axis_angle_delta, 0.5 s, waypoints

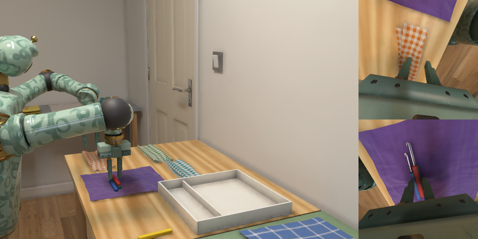R 486 -21 37, -1 0 -100, 100 0 -1, 22. L 450 224 89, -1 0 -100, -100 0 1, 35. Base. Camera 189 -1307 521, 39 90 -21, 92 -40 -1

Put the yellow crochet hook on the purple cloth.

right position: -0.2 -0.5 3.0; rotation: 0.84 -0.50 0.19 0.2
left position: 0.0 0.0 0.0; rotation: 0.03 -0.87 0.49 0.3
base: 0.0 0.0 0.0
